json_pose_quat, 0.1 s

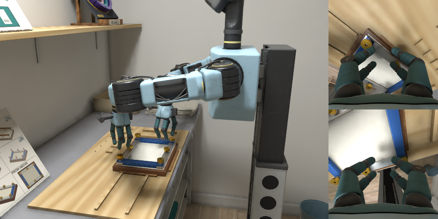R 309 -67 923, 0 -1 -100, -32 -95 1, 33, tips 18 -24 131, 19 25 131, -19 24 131, -19 -24 131. L 463 63 922, 0 0 -100, 66 -75 0, 33, tips 19 25 131, 19 -25 131, -19 -24 131, -19 24 131. Base. Camera 56 1143 1403, 20 -94 -29, -98 -21 0
{"right": {"position": [0.309, -0.067, 0.923], "rotation": [0.004, 0.987, -0.161, 0.000], "gripper": 0.033, "thumb": [0.018, -0.024, 0.131], "index": [0.019, 0.025, 0.131], "middle": [-0.019, 0.024, 0.131], "ring": [-0.019, -0.024, 0.131]}, "left": {"position": [0.463, 0.063, 0.922], "rotation": [0.001, -0.937, -0.350, 0.000], "gripper": 0.033, "thumb": [0.019, 0.025, 0.131], "index": [0.019, -0.025, 0.131], "middle": [-0.019, -0.024, 0.131], "ring": [-0.019, 0.024, 0.131]}, "base": [0.000, 0.000, 0.000]}

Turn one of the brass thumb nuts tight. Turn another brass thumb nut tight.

{"right": {"position": [0.308, -0.056, 0.923], "rotation": [0.000, 0.990, 0.144, -0.002], "thumb": [0.018, -0.025, 0.131], "ring": [-0.019, -0.023, 0.131]}, "left": {"position": [0.464, 0.074, 0.922], "rotation": [0.001, -0.795, -0.607, 0.001], "ring": [-0.019, 0.023, 0.131]}}
